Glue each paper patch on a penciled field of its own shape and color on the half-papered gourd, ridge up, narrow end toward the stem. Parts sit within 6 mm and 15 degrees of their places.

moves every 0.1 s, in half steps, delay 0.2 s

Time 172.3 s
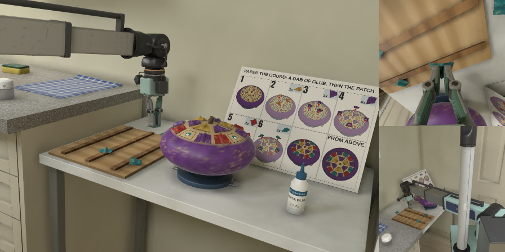C517 R484575513510599489576499566006e462516500

R584430390475486477500
R571464409482490483500
R555496432
R535516460
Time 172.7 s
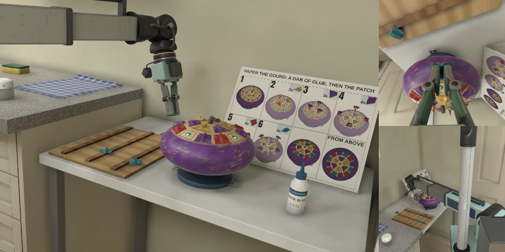C517 R497562495525594476570500572006e466508490

R520518478
R509514490
hold
R501506498
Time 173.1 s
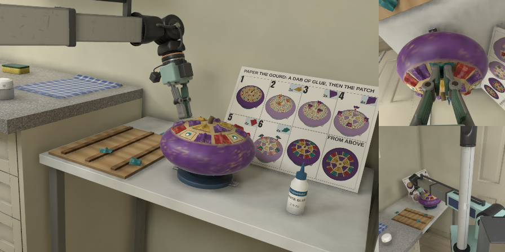C517 R503563488528592474569500573006e469511486

hold
hold
hold
R500500500
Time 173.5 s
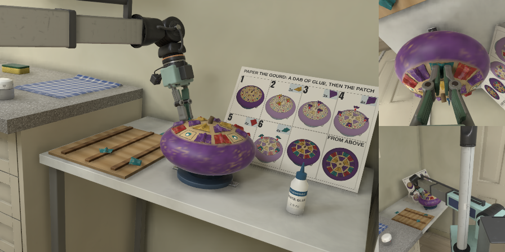C517 R503564488528592474568500573006e469511486

hold
hold
hold
R500500500500500500518
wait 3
R500502500
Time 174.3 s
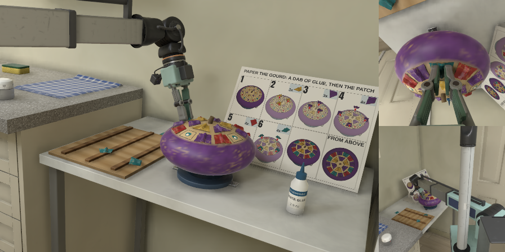C517 R503564488528592474568500573024e469511486

hold
R500500500
hold
R498498501
R486490505
R470480511502502501500
R436486514510512503500
R400502517517524505500
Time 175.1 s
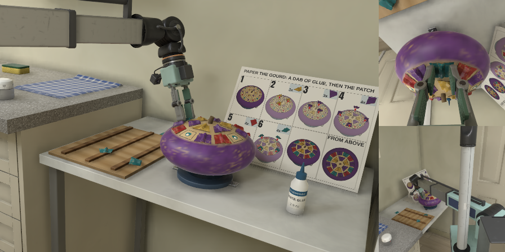C517 R502563488528592474568500573024e467510487

R369522518527538507500
R351538517534550511500
R345550515537558516500
R347556516536564522500
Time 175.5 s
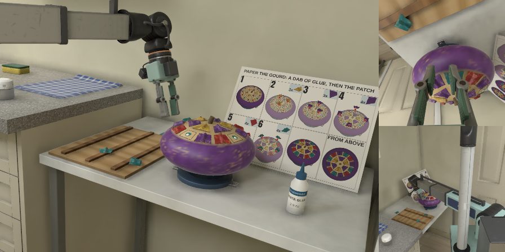C517 R486564491523595480578495562024e453510484

R351560515531562523500
R362558514527556524500
R388556510520544520500
R419550508512532516500
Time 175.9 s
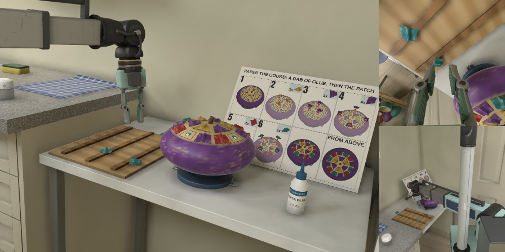C517 R462573494509599493595494531024e438516479

R455536505
R479522503503508505500
hold
hold
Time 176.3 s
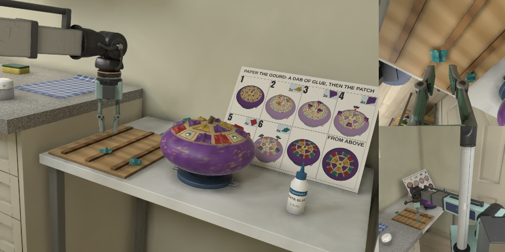C517 R449580495500600499599500514024e432522476

R500500500
hold
R500504500
R500518500
R500536500
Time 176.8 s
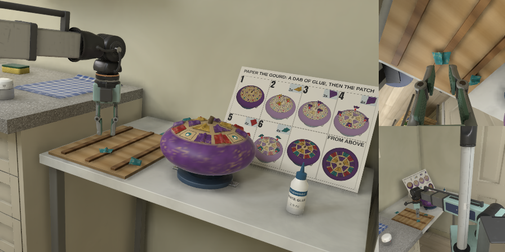C517 R449581495500600500599500514024e432522476

R500552500
R500560500500498500500
R500554500
R500540500
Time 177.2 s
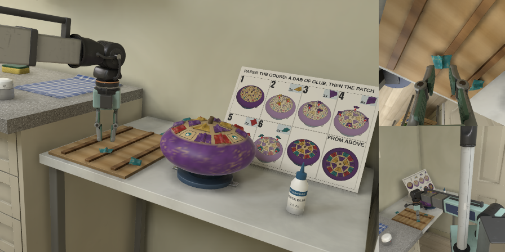C517 R449588495500600500599500514024e432528476

R500522500
hold
hold
R500502500500500500476
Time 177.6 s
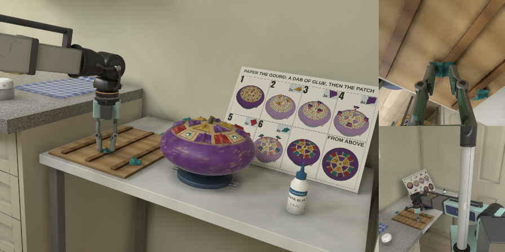C517 R449593495500600500599500514024e432532477

hold
hold
hold
hold
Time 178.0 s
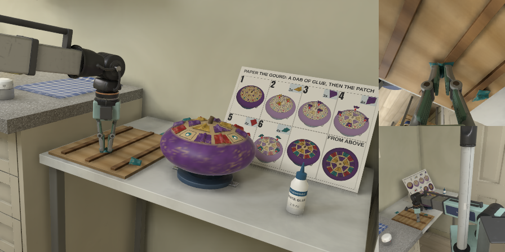C517 R449593495500600500599500514006e432532477

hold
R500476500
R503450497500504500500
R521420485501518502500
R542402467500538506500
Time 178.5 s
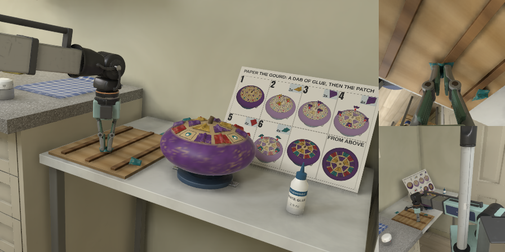C517 R449590495500600500599500514006e432530476

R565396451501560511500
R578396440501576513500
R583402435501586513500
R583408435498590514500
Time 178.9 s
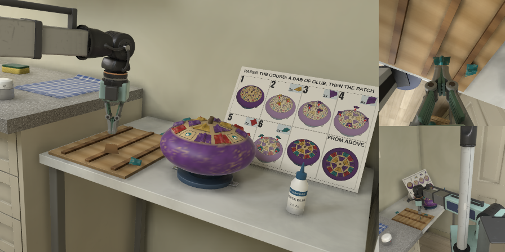C517 R457574488495600501599505487000e442516470

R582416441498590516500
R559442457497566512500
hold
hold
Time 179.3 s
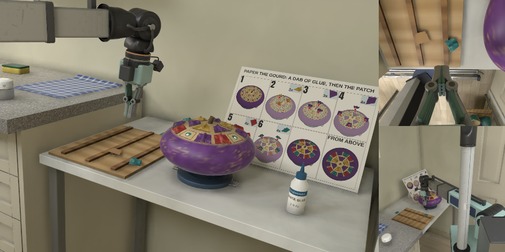C517 R470560479489599505581512442000e456505461

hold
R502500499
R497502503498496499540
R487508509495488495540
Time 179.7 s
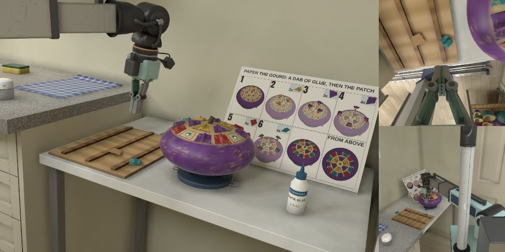C517 R471559478488599505577512438000e458504460

R477518519490476489540
R466526526484458481540
R458532533477440477527
R456534534470426474500
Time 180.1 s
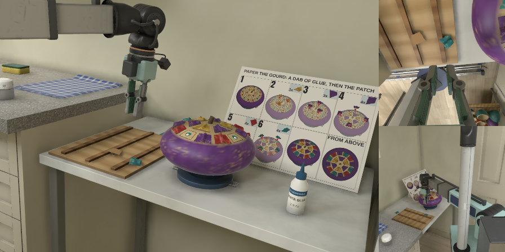C517 R468561480493600499584506446040e453505465

R456534534466416473500
R458532533462412472500
R460530533460410473500
R461528531457410474500
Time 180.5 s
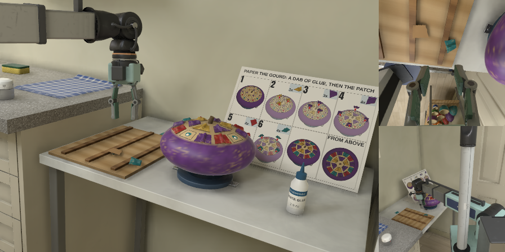C517 R461567485512598482598486488043e437511477

R463528532455410476500
R465528530454412478500
R465530532452412477500
R465532532450414479500
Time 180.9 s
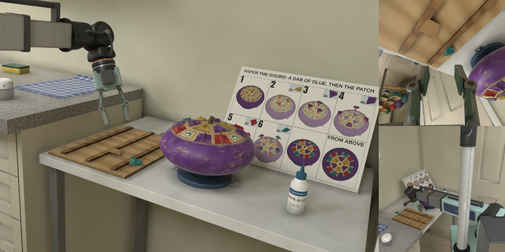C517 R455572490537588471588477542043e420520486

R462534534448416478500
R465538532449422481500
R469540531455432482500
R480538522464446487500
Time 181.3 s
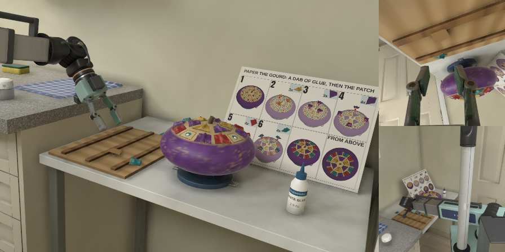C517 R449577496561574471555487582043e403531490

R490534514474462489500
R498522506
hold
R500504500
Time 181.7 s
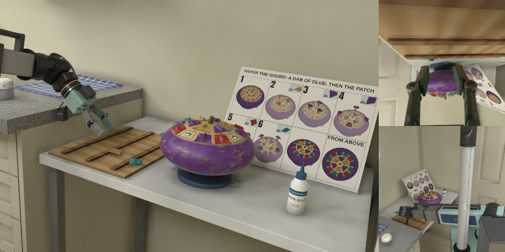C517 R447583499572565476532499595043e396540490

hold
hold
R509514498500500500500
R520528495
R531544492
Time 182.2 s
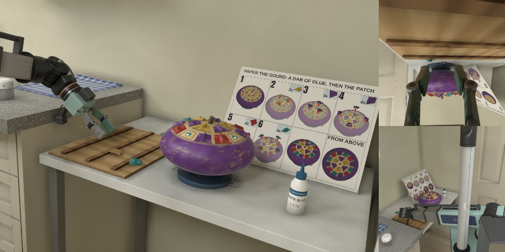C517 R447583499573564476531500595043e396541490

R538552489
R536550489
R529540491
R518524494
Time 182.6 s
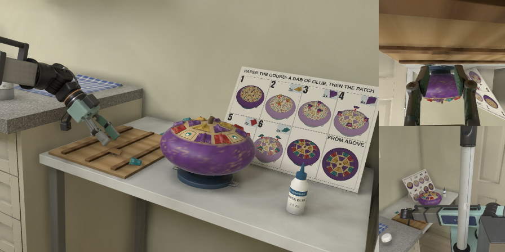C517 R452590497573564476531500595043e400548489

hold
hold
hold
R500500500500500500482
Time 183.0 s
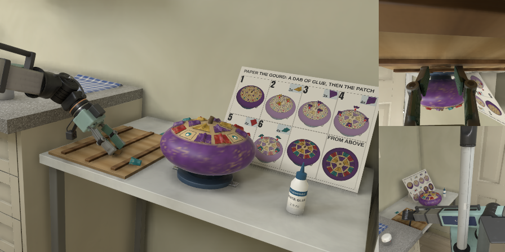C517 R455594496573564476531500595043e402550489

hold
hold
hold
hold
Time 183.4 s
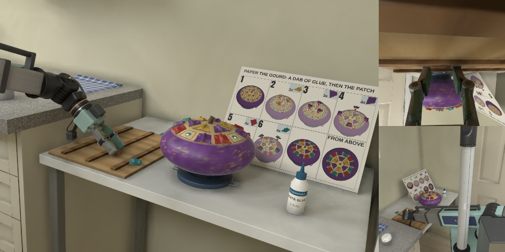C517 R455594496573564476531500595030e402550489

hold
R500500500500500500493
R500500500500500500504
hold
hold
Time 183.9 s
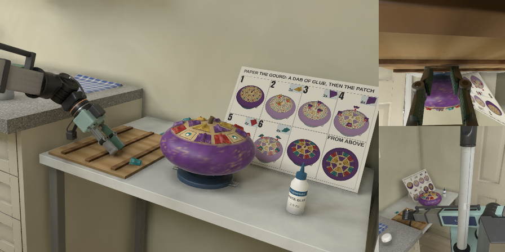C517 R455594496573564476531500595030e402550489

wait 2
R501478498499500502500
R501458496502504507500
R499444489508516527500
R497446481517528548500
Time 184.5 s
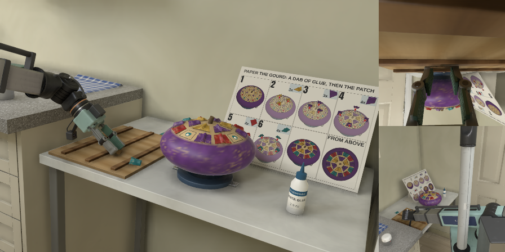C517 R455593496573564476531500595030e403548489

R496456474523536562500
R496468468529540570500
R495482466535540571500
R495490464539538572500
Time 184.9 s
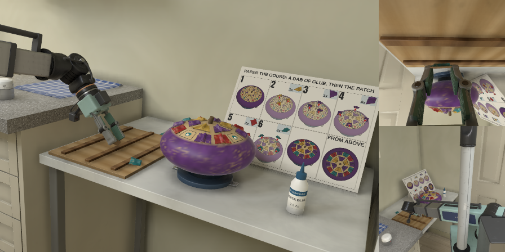C517 R455584493550582474545501589030e415532486

R495496464544538569500
R497498464549538566500
R497498464554538564500
R499498465557538560500
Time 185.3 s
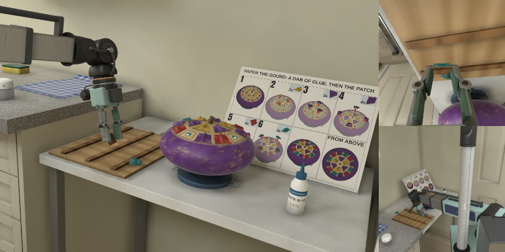C517 R454583487510599488563503578030e434524473

R499496465562538555500
R499498465565538552500
R500504467568538547500
R501514471569538543500
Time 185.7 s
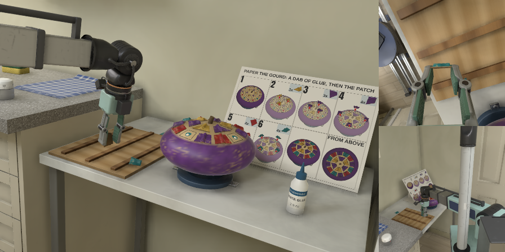C517 R453583481478595521577504564030e447527451

R501532480567536536500
R502546486563534529500
R502552492545524518500
R503548497
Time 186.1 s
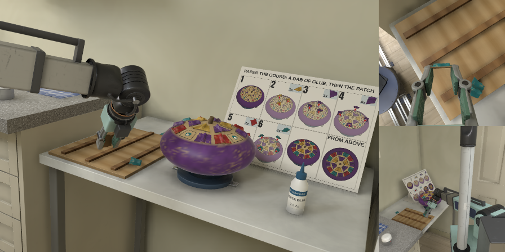C517 R453586477466572560588501548030e451542429

R502538499
R500528500
hold
hold
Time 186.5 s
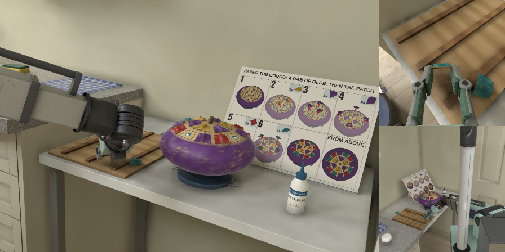C517 R454593476468560573591500541030e450552425

hold
hold
R500500500500500500520
hold
hold
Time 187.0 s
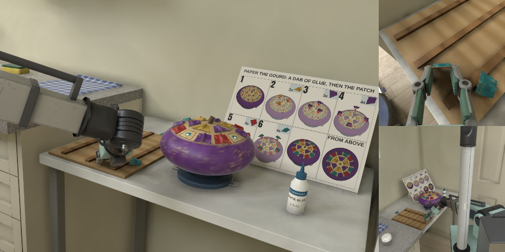C517 R454595476468560573591500541030e450552425

hold
hold
hold
hold
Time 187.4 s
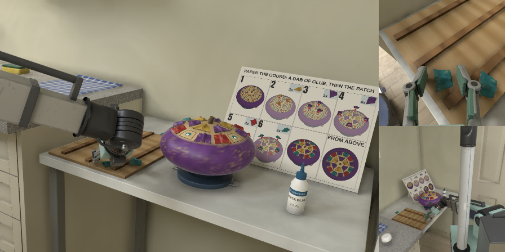C517 R454595476468560573591500541050e450552425

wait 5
R501496498
R504480493
R505462489494498498500
R508450486474490489500
R508446486450482479493
R509448490432480468500
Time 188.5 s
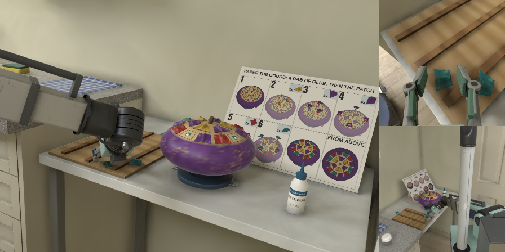C517 R454591475468562572591500541051e451547425

R508452492425484462500
R507470498435490463500
R505486503451494467500
R503500505471498478500
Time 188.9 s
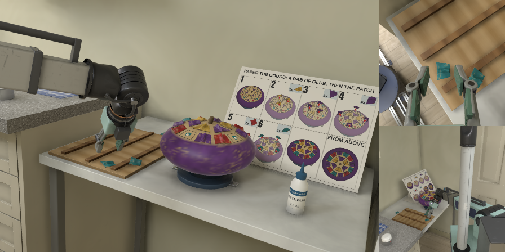C517 R455583473474587542587502550044e448528439

hold
hold
hold
hold
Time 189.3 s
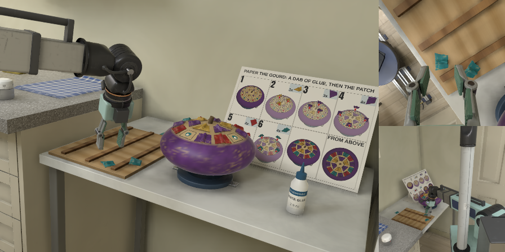C517 R456582474485595526586500551044e444525445

R497514503
R494530507
R491548512498502499500
R490558516
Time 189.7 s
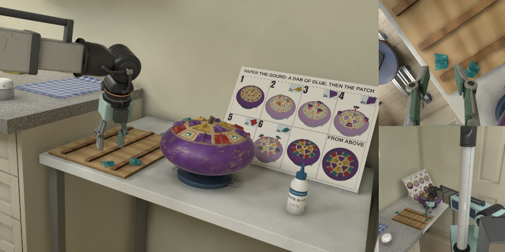C517 R455584474485596525586500551043e444527446

R490554514
R493544513
R496526507
hold
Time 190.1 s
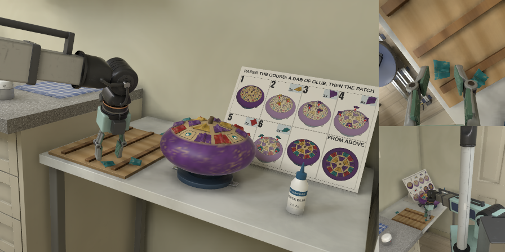C517 R454593477486596525586500550044e442534448

hold
hold
R500502500500500500481
hold
hold
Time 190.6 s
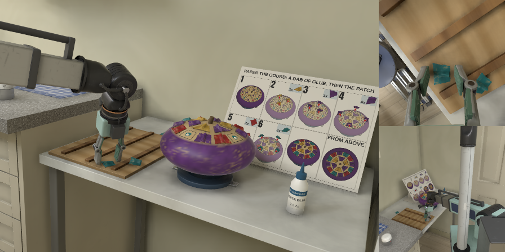C517 R454594477486596525586500550044e442535448

hold
hold
hold
hold
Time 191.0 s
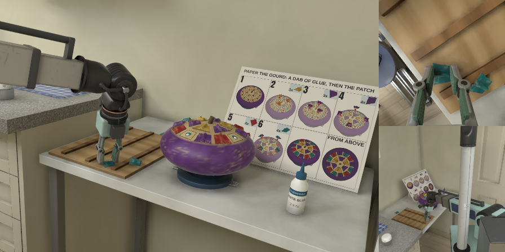C517 R454594477486596525586500550027e442535448

hold
R503480497
R509458490
R526428478503496497500
R548410467506492491500
R574400461512486487500
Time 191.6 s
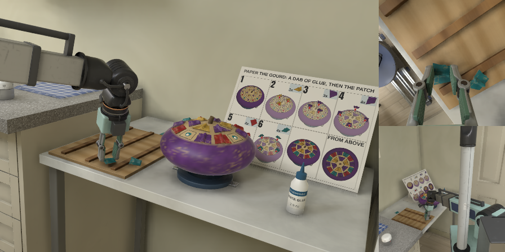C517 R455589476486596525586500551027e443531447

R592396456517482482500
R607400453521478476500
R616406450522476473500
R623416447522476473500
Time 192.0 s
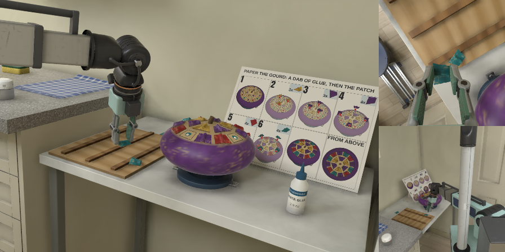C517 R468572469492595532581488558027e451517438

R630428445522476473500
R634446446519478476500
R628468453516482479500
R603498469512488487500
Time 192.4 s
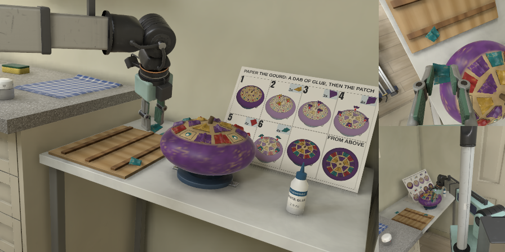C517 R489560460501591542569469565027e465509426

R571522488506494491500
R540532498
R519526505
R507518504
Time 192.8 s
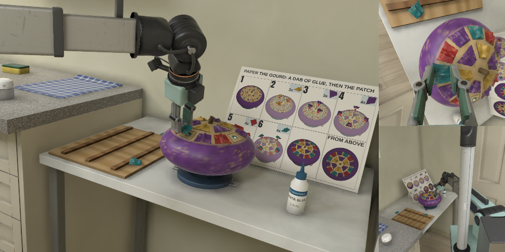C517 R503561456504588547563462567027e477511421

R503510503
hold
hold
R502502501500500500510
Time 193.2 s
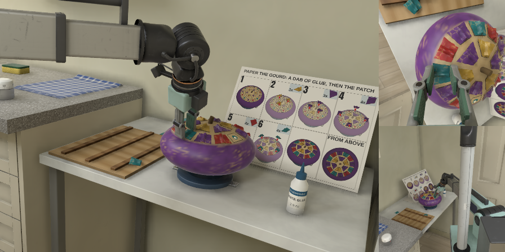C517 R504563457504588547563461567027e478513422

R502502501500500500507
hold
hold
hold
R498498499
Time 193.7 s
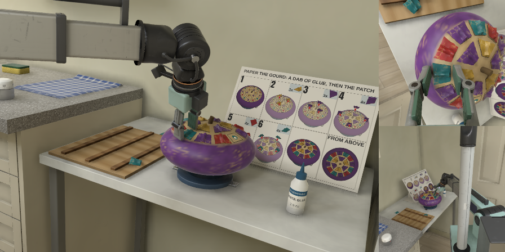C517 R504564457504588547563461567034e478513422

hold
hold
R497490503
R494474509499502502500
R485464533498508506490
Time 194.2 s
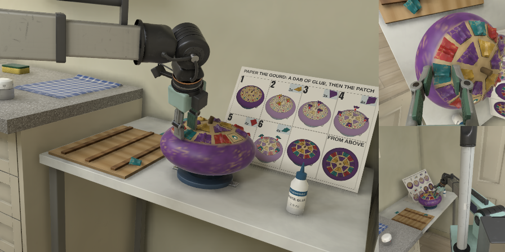C517 R504563457504588547563461567035e478513422

R479466571495518513500
R475478611491532518500
R474486638487544526500
R474496648485554527500
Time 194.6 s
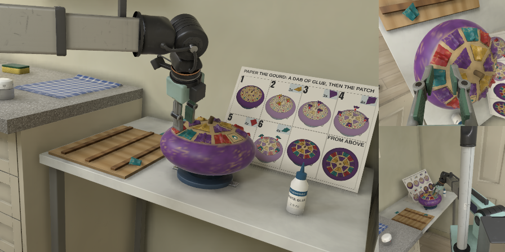C517 R501558463503589545569465564025e476508431

R473504652484562529500
R473514650482568528500
R474520648483572527500
R475528644481576524500
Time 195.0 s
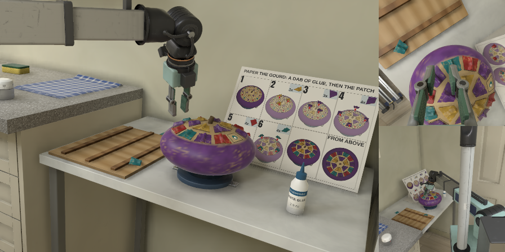C517 R497558487502593537589482542025e475506457

R475536642482578520500
R476546640483578518500
R476552640486578515500
R478558639487576509500
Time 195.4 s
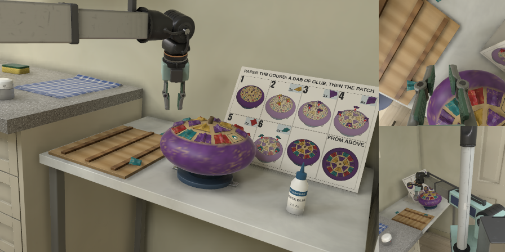C517 R493562511502597526600497502025e472509484

R476564639488574505500
R477568637491568504500
R478568631493558502500
R484566609496546501500
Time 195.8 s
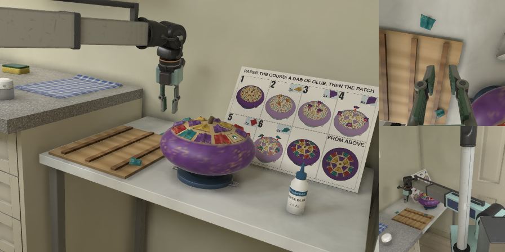C517 R490572533506598516592501461025e469517509

R489558582498534499500
R493544550498522499500
R497526526
hold
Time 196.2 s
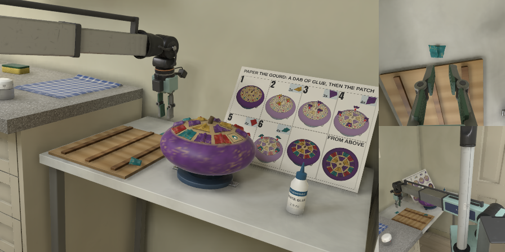C517 R488582551509599512579500439025e466525526

hold
hold
R502514501502500499500
R503530503
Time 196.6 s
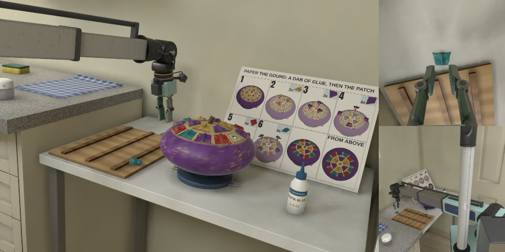C517 R487585553509599511577500436025e466526527

R505548503
R505558505
R505556505
R503544505
